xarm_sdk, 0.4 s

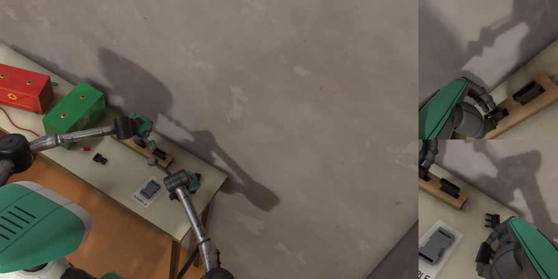R 569 -102 853, -17 14 -98, 98 -7 -18, 21, tips 15 21 124, 16 69 125, 7 44 66, -10 40 59, -21 39 53. L 675 115 859, 2 13 -99, -100 0 -2, 14, tips 15 -31 124, 23 -59 126, 6 -60 125, -10 -43 56, -22 -41 51. Camera -225 -524 2455, 53 23 -82, 51 -86 9
right.set_servo_cartesian([568.5, -102.1, 852.7, -169.7, -7.0, 84.4])
right.set_gripper_position(186)
right.move_thumb(15.2, 20.5, 124.2)
right.move_index(15.7, 69.1, 125.0)
right.move_middle(6.6, 43.9, 66.3)
right.move_ring(-9.8, 39.8, 59.0)
right.move_little(-21.2, 39.5, 53.3)
left.set_servo_cartesian([675.4, 115.3, 859.2, -178.9, 7.2, -89.9])
left.set_gripper_position(120)
left.move_thumb(14.6, -30.8, 124.3)
left.move_index(23.4, -58.9, 125.7)
left.move_middle(6.0, -59.8, 125.1)
left.move_ring(-10.0, -43.2, 55.8)
left.move_little(-21.8, -41.5, 51.1)

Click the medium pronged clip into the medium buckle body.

right.set_servo_cartesian([549.7, -65.8, 893.5, -151.2, -20.7, 86.3])
right.set_gripper_position(58)
right.move_thumb(16.3, 35.9, 121.2)
right.move_index(17.5, 53.7, 121.1)
right.move_middle(6.6, 45.0, 62.8)
right.move_ring(-9.8, 41.2, 56.8)
right.move_little(-21.1, 40.4, 52.0)
left.set_servo_cartesian([655.6, 105.6, 923.1, -178.2, -0.3, -95.6])
left.set_gripper_position(367)
left.move_thumb(14.6, -18.8, 124.4)
left.move_index(23.5, -75.3, 125.7)
left.move_middle(6.0, -75.0, 125.0)
left.move_ring(-9.8, -40.9, 62.9)
left.move_little(-20.8, -39.2, 56.2)
